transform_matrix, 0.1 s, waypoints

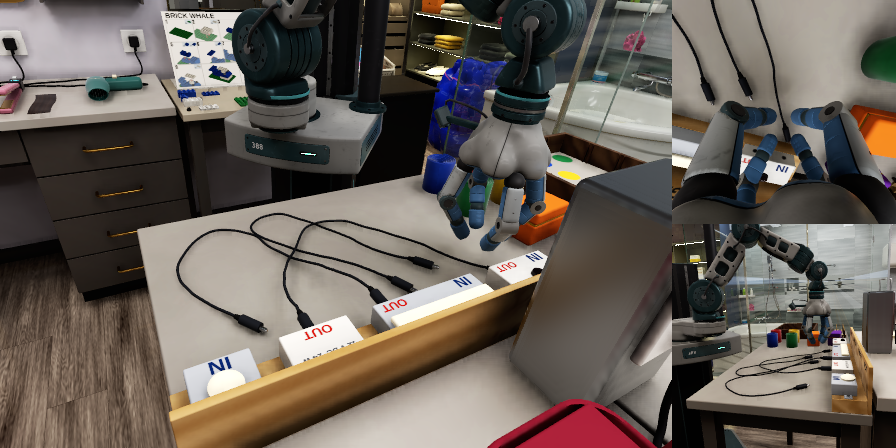R 382 420 62, 0 -1 -100, -26 96 -1, 35, tips 0 -27 157, 26 0 157, 0 27 158, -27 0 157. Base. Camera 908 334 360, -83 -20 -53, -26 96 5
matrix: -0.964 -0.264 0.000 0.382 -0.264 0.964 -0.009 0.420 0.002 -0.008 -1.000 0.062; gripper: 0.035; thumb: 0.000 -0.027 0.157; index: 0.026 0.000 0.157; middle: 0.000 0.027 0.158; ring: -0.027 0.000 0.157
base: 0.000 0.000 0.000

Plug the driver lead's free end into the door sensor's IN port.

matrix: -0.915 -0.404 0.001 0.382 -0.404 0.915 -0.009 0.407 0.002 -0.009 -1.000 0.062; gripper: 0.037; thumb: 0.000 -0.028 0.158; index: 0.027 0.000 0.157; middle: 0.000 0.028 0.158; ring: -0.029 0.000 0.158
